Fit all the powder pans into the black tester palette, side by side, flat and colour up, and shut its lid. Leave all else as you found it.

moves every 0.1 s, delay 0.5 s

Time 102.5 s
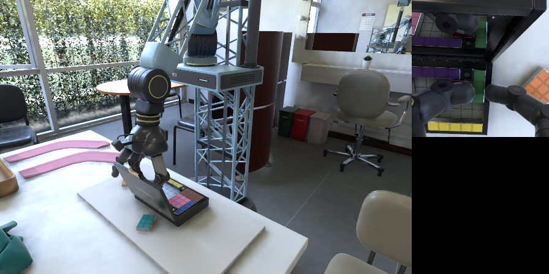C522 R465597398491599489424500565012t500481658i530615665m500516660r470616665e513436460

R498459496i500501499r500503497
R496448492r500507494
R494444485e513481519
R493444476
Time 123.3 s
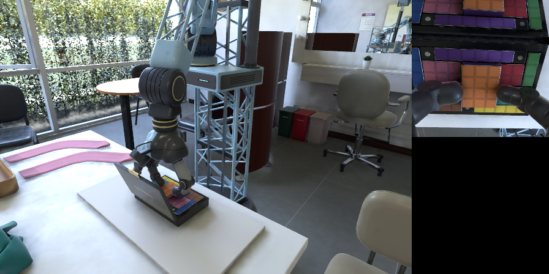C522 R481597392498600501424498564038t500467658i530612667m500529660r470612667e510438458

Rt500501500m500499500
Rt500499500m500501500
hold
Rt500498500m500502500
Rt500498500m500502500
Rt500498500m500502500
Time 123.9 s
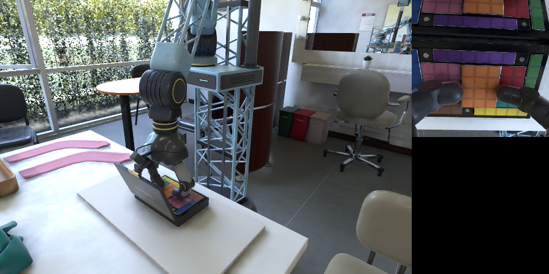C522 R481597392498600501424498564038t500467658i530612667m500529660r470612667e510438458

hold
Ri500505497r500505497
Ri500509494r500509494
R500497501i500510493r500509493
R500493501i500507494r500506494
R498484497t500502500m500499500r500505496
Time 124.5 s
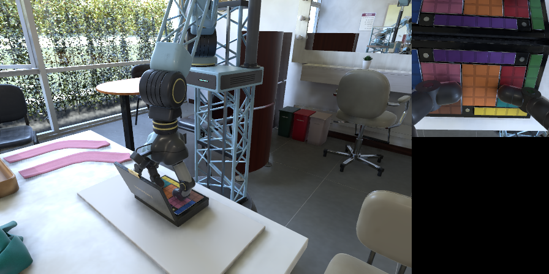C522 R481597392498600501424498564043t500465658i530612667m500532660r470612667e510438458

R495474490i500504496
R490463483499500499500r500503497
R486456479r500505496
R481453475i500503497
R480454472500500499500
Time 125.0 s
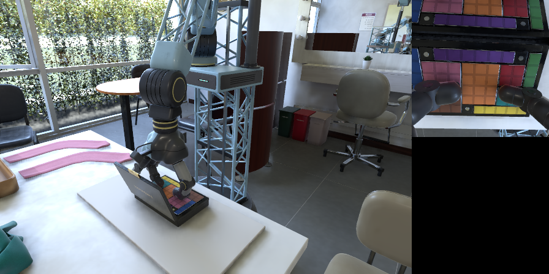C522 R481596392498600501424498564044t500465658i530621660m500532660r470619662e510437459

R479461472r500504496
R479469475i500503497
R482481479
R486491484r500504496
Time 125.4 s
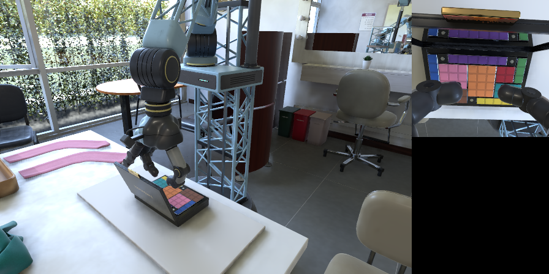C522 R477580385499600500424499565041t500467658i530621660m500531660r470620661e508431463

R491498491i500503497
R497500496
Ri500503497
R500499500i500503497
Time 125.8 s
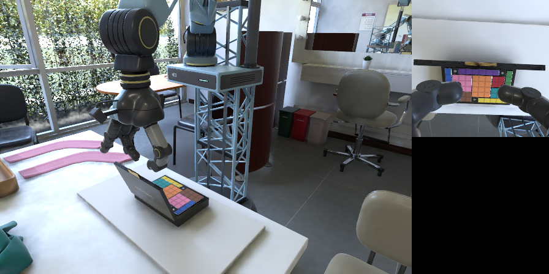C522 R469566374500600500424499565041t500467658i530620662m500531660r470622660e503431462

Ri500503497
hold
Ri500505496
R500504500i500506495
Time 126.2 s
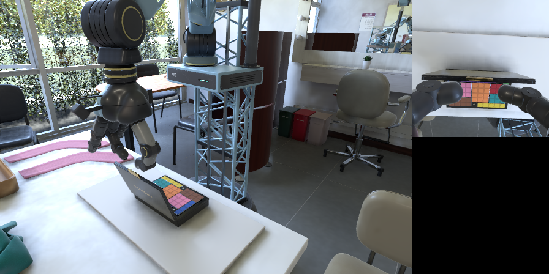C522 R466564371500600501424499564041t500467658i530618663m500531660r470622660e502433461

R500509501
R500513501i500505496
R500513501i500505496
R500510501i500505496
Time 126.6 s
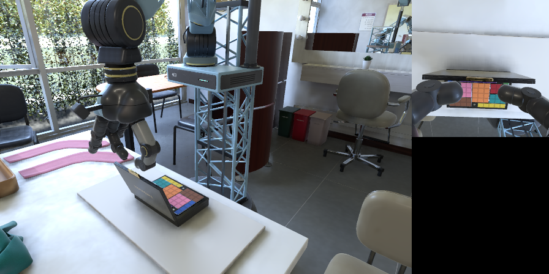C522 R466564371500600500424500565041t500467658i530615665m500531660r470622660e502433461

R500506501i500504496
R500503500t500504500m500496500r500503497
Rt500505500m500495500
Rt500505500m500495500
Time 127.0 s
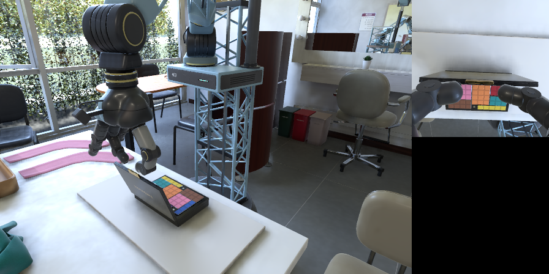C522 R466568371500600500424499564041t500467658i530619662m500531660r470622660e502435460

Rt500504500m500495500
Rt500499500m500499500
Rt500500499i500502498m500496498r500502499
R501500502i500499501r500498502
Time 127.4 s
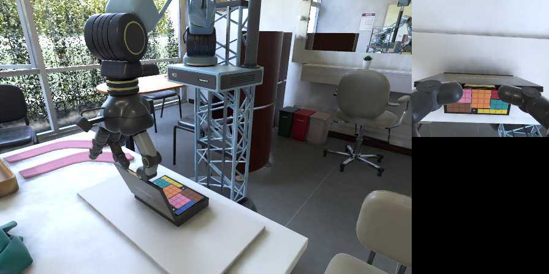C522 R466570371500600500424500564038t500468658i530621660m500530660r470622660e502436459

R503498505t500502499i500497502m500495498r500496503
R508495509i500497502r500494505
R512494514t500503499i500497502r500494504
R516494518i500494504r500494504
R518495522i500493505m500497499
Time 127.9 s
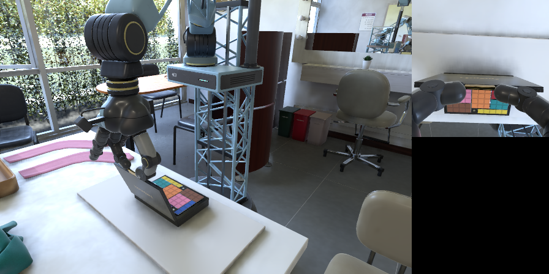C522 R466570371500600500424500565032t500470658i530619662m500526660r470622660e502435459

R520498524r500494504
R520502525i500495503r500494504
R520505524r500494504
R519508523
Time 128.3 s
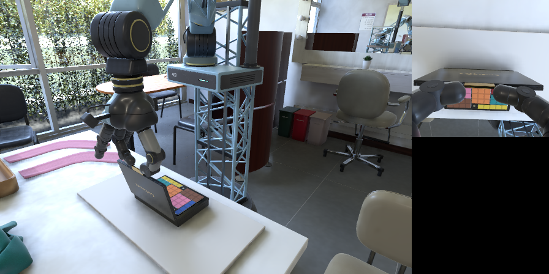C522 R469569375500600500424500565032t500470658i530616664m500525660r470615665e504431463

R519511523i500498501
R518514522
R517518521
R515520519
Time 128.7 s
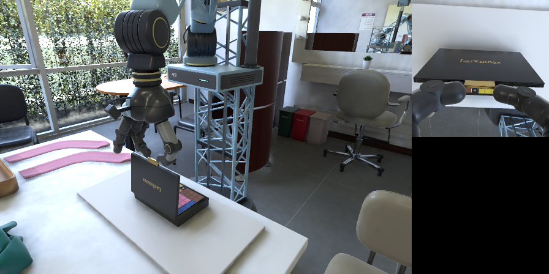C522 R477569385500600500424500564032t500470658i530608670m500525660r470608669e509425468

R514523517
R512525515
R510527513
R508526510
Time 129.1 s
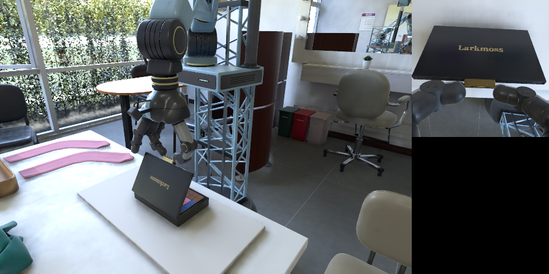C522 R485573393500600500424500565032t500470658i530606671m500525660r470606671e512423471

R505524507
R503521505
R502517503
R501513502
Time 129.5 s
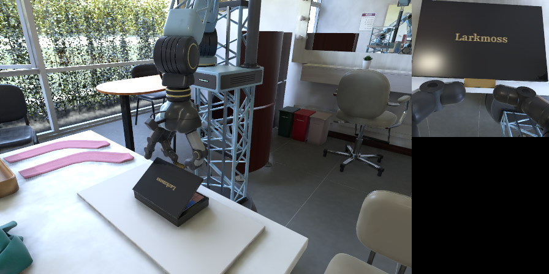C522 R491583400500600500424500565032t500470658i530606671m500525660r470606671e514425469

R500510501
R500507501
hold
R499501500
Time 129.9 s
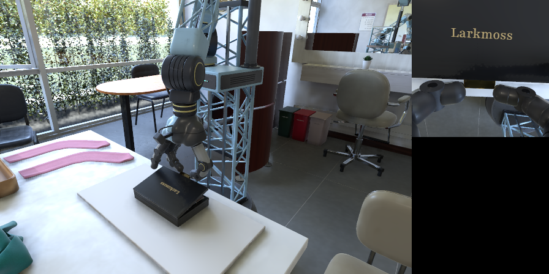C522 R493592403500600500424500564032t500470658i530606671m500525660r470606671e515429465

R499501500
R500502500
hold
R500501501
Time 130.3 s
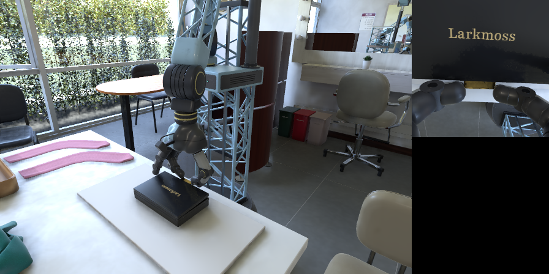C522 R493596403500600500424500565032t500470658i530606671m500525660r470606671e514431464

R500501501
R500502501
hold
hold
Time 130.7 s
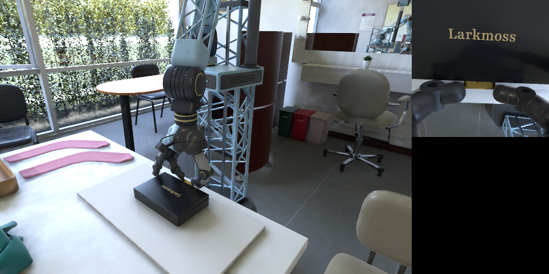C522 R493597403500600500424500565032t500470658i530606671m500525660r470606671e514432463

hold
Rt500502499m500498500
Rt500500501m500499500
Rt500499500m500501500
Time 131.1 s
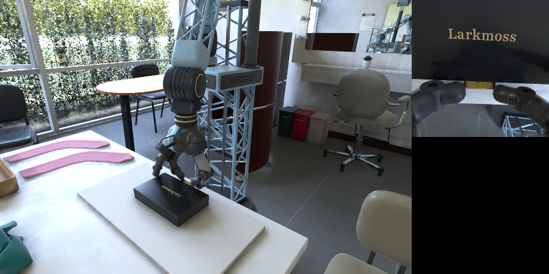C522 R493597403500600500424500565032t500470658i530606671m500525660r470606671e514432463

hold
Rt500498500m500502500
Rt500496500i500507496m500505500r500507495
Rt500497500i500513491r500513491
Ri500515490r500515489
Ri500511491r500511491
Ri500507494r500507494
R499497500i500504496
R499491500r500503498
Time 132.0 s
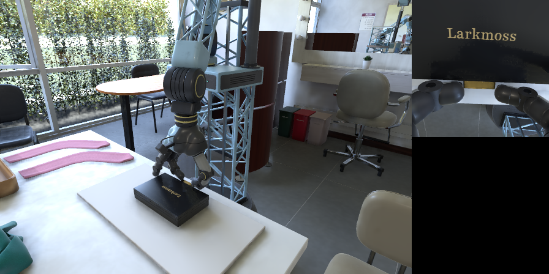C522 R493597403500600500424500565039t500467658i530611667m500529660r470611667e514432463

R499481500i500502499
R500469499
R499458497
R497450496
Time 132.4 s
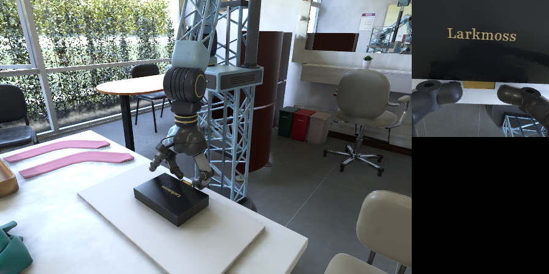C522 R493597403500600500424500565041t500466658i530623658m500531660r470623658e514432463

R496449495
R495452495
R496461496
R497471496
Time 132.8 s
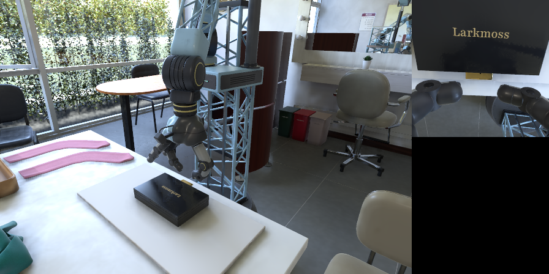C522 R493586403500600500424500565041t500466658i530625657m500531660r470625657e515425469

R498483497
R499493499
hold
hold
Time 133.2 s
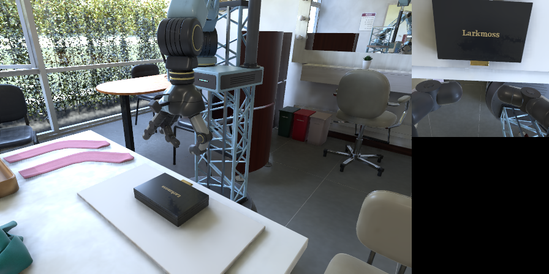C522 R491567401500600500424500565041t500466658i530625657m500531660r470625657e515416479

hold
hold
hold
hold
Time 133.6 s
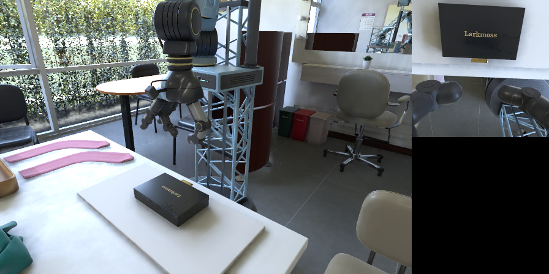C522 R491562401500600500424500565041t500466658i530625657m500531660r470625657e515414481

hold
hold
hold
hold
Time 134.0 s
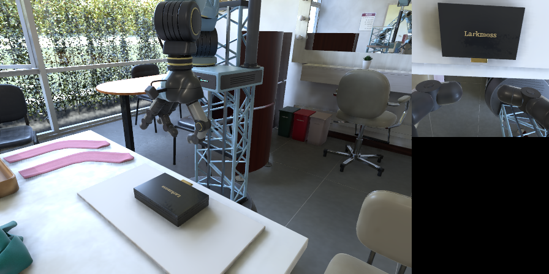C522 R491562401500600500424500565041t500466658i530625657m500531660r470625657e515414481

hold
hold
hold
hold
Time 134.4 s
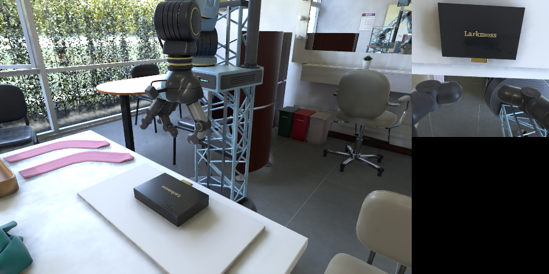C522 R491562401500600500424500565041t500466658i530625657m500531660r470625657e515414481

done
